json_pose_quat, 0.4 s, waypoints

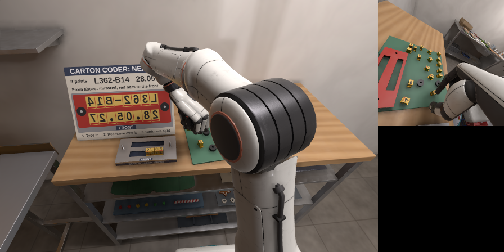R 535 98 95, 2 7 -100, -39 -92 -7, 17, tips 29 33 177, 30 81 178, 9 62 105, -14 57 94, -31 56 87. Base. Camera 24 152 593, 73 -5 -68, -7 -100 0
{"arm": {"position": [0.535, 0.098, 0.095], "rotation": [0.036, -0.979, 0.201, -0.001], "gripper": 0.017, "thumb": [0.029, 0.033, 0.177], "index": [0.030, 0.081, 0.178], "middle": [0.009, 0.062, 0.105], "ring": [-0.014, 0.057, 0.094], "little": [-0.031, 0.056, 0.087]}, "base": [0.000, 0.000, 0.000]}

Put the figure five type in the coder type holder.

{"arm": {"position": [0.543, 0.059, 0.091], "rotation": [0.025, -0.910, 0.414, -0.006], "middle": [0.009, 0.061, 0.106], "little": [-0.031, 0.055, 0.087]}}
